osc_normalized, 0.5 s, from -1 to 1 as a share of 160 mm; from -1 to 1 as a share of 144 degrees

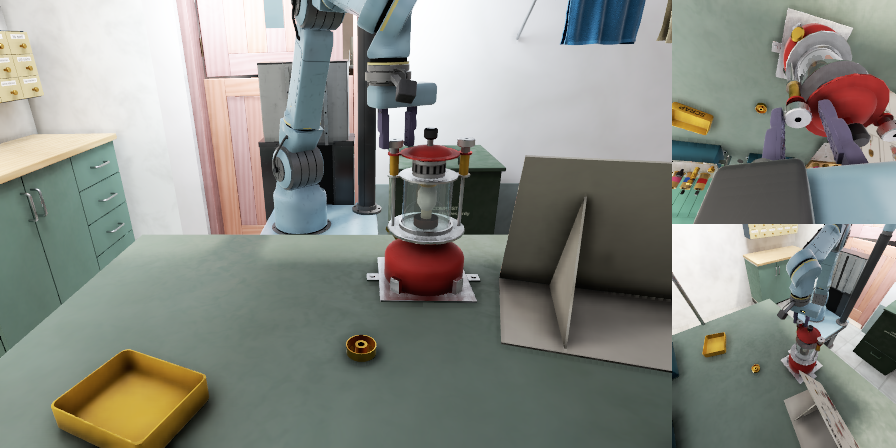R 485 215 257, 1 0 -100, -43 90 0, 35. Base. Camera 1184 180 405, -92 -7 -39, -6 100 -3

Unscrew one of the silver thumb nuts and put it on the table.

[-0.003, 0.000, -0.004, 0.000, 0.000, 0.000, 0.50, 0.000, 0.000, 0.000]
